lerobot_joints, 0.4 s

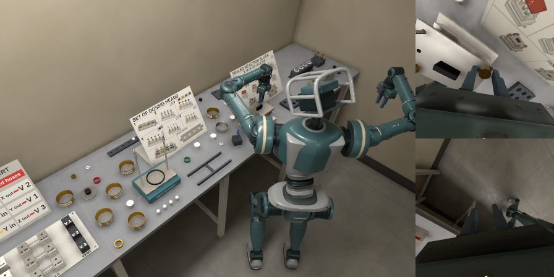R joints 104 71 -87 77 91 -106 85, 455 -504 1022, 0 0 -100, -98 -20 0, 33. L joints 102 34 -98 83 -79 90 -62, 525 170 965, 0 -1 -100, 93 -36 0, 33. Torso joints 340. Base. Camera -971 407 2094, 71 5 -71, 7 -100 0
{"right_j1.pos": 103.7, "right_j2.pos": 71.0, "right_j3.pos": -87.1, "right_j4.pos": 77.2, "right_j5.pos": 90.7, "right_j6.pos": -106.3, "right_j7.pos": 84.7, "right_grip.pos": 30, "left_j1.pos": 102.3, "left_j2.pos": 33.8, "left_j3.pos": -98.1, "left_j4.pos": 83.4, "left_j5.pos": -79.3, "left_j6.pos": 89.6, "left_j7.pos": -62.2, "left_grip.pos": 30, "t1.pos": 340.3, "forward.pos": 0.0, "left.pos": 0.0, "turn_left.pos": 0.0}

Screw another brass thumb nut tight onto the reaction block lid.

{"right_j1.pos": 103.6, "right_j2.pos": 71.0, "right_j3.pos": -87.1, "right_j4.pos": 77.2, "right_j5.pos": 90.7, "right_j6.pos": -106.2, "right_j7.pos": 84.7, "right_grip.pos": 30, "left_j1.pos": 104.8, "left_j2.pos": 33.4, "left_j3.pos": -101.9, "left_j4.pos": 83.2, "left_j5.pos": -76.8, "left_j6.pos": 87.6, "left_j7.pos": -8.2, "left_grip.pos": 30, "t1.pos": 340.5, "forward.pos": 0.0, "left.pos": 0.0, "turn_left.pos": 0.0}
